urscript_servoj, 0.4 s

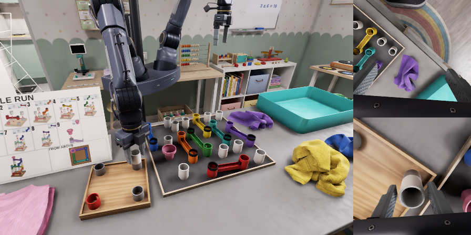R joints 33 46 -13 85 -10 37 -29, 399 -511 852, 0 0 -100, 8 100 0, 48. L joints -27 25 -4 85 -17 80 28, 431 99 1178, 0 0 -100, 0 100 0, 110. Torso joints 590. Base. Camera 794 -842 1298, -48 72 -50, 83 56 1
servoj([0.5745, 0.8062, -0.2304, 1.4836, -0.1780, 0.6526, -0.5064]) # right
rq_move(143) # right
servoj([-0.4743, 0.4353, -0.0654, 1.4878, -0.2898, 1.3890, 0.4928]) # left
rq_move(0) # left
set_torso([0.590])
set_base([0.000, 0.000, 0.0000])

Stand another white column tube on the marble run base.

servoj([0.5496, 0.7470, -0.2339, 1.4916, -0.1823, 0.7076, -0.4984]) # right
servoj([-0.4741, 0.4344, -0.0654, 1.4888, -0.2897, 1.3884, 0.4927]) # left
set_base([0.000, 0.000, 0.0002])
